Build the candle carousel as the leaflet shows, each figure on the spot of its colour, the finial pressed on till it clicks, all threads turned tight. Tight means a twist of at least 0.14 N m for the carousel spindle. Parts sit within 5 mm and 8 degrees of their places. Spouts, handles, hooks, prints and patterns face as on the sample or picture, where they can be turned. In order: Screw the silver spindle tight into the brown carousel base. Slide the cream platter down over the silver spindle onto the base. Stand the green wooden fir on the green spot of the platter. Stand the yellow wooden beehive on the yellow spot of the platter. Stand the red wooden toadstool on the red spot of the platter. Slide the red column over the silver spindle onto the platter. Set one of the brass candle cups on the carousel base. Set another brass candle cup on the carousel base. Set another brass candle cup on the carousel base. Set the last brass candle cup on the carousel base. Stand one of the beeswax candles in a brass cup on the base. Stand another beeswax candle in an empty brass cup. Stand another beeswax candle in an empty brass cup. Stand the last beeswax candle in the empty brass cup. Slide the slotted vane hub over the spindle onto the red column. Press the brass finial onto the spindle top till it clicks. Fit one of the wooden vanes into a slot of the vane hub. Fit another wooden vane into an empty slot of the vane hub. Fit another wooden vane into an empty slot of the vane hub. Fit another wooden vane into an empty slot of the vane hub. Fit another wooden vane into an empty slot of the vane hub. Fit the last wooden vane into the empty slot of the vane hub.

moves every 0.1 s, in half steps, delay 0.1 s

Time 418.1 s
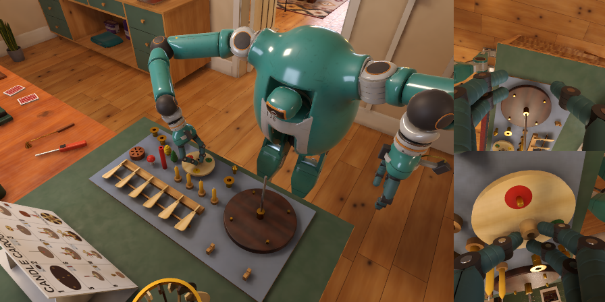C543 R474699447539589479571485569009t500484644i512517646m488503645e439632531 L590636358500600500457500410050t500534645i512467647m488467647e657597383

R548434451500542500500t500507498i500491497
R555432444500546500500t500508498i500490497m500498499
R555432444501548499500i500489496
R553434446501548499500m500496498
R553434446501548499500i500488496
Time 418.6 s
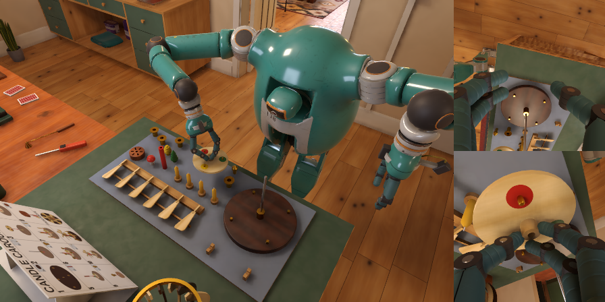C543 R488678431526590464594485531006t500485644i512517647m488501644e437628517 L590636358500600500457500410050t500534645i512467647m488467647e657597383

R553434446499548499500
R553434446499548499500
R555432444501550499500
R553434443501550499500
R555434441500550500500
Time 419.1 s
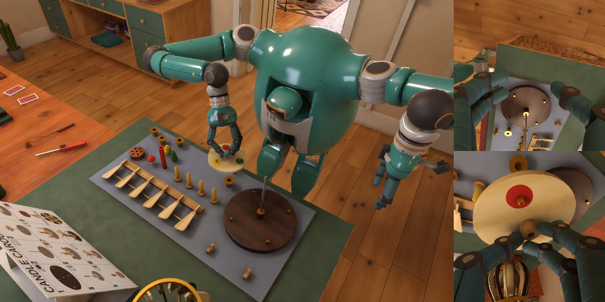C543 R503660414508589456598485486005t500485645i512517647m488498643e442622487 L590636358500600500457500410050t500534645i512467647m488467647e657597383

R553436443500548500500
R557440439500550500500
R560452436500554500500
R562476434499556499500
R560498436499554499500e594462418
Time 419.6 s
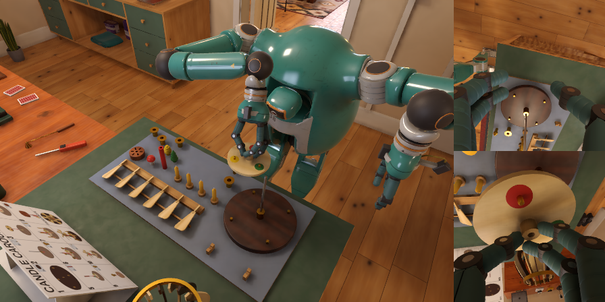C543 R518646397486589458580485441005t500485645i512517647m488498643e463610457 L590636358500600500457500410050t500534645i512467647m488467647e657596383

R548504449499544501500e579458443
R531502466499528501500e555472467
R515502484499514499500e527490484
R504500496
L500500500
